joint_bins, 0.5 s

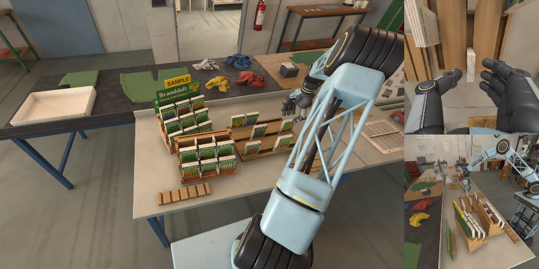R joints 49 44 8 82 -3 51 -39, 637 -542 162, 8 0 -100, 100 -5 8, 40, tips 0 -33 176, 30 31 178, 0 31 179, -30 31 178. Torso joints 507. Base. Camera 17 180 859, 66 -19 -73, -28 -96 0

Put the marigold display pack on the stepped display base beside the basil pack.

128 132 128 128 127 124 126 47 128 133 128 128 124 128 128 123 128 128 124 128 128 128 128 128
